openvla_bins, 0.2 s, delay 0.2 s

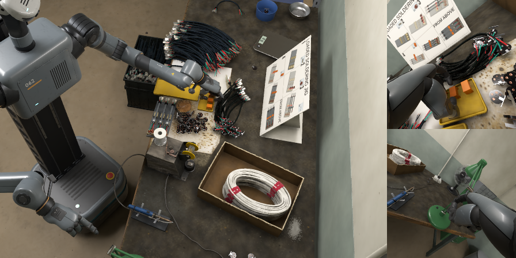R -389 338 1388, 19 63 75, 86 26 -44, 0, tips 35 77 94, 30 110 120, 6 40 64, -13 37 60. L 82 -141 1941, -5 54 84, -100 -1 -6, 16, tips 17 -23 108, 26 -69 109, 6 -43 75, -13 -40 67. Base. Camera 2322, 4 -54 -84

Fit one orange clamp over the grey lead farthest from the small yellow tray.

128 128 128 128 128 128 0 128 128 128 128 128 128 128 128 128 128 128 128 128 128 128 128 128 128 36 128 125 128 128 130 128 128 128 128 128 128 128 128 128 128
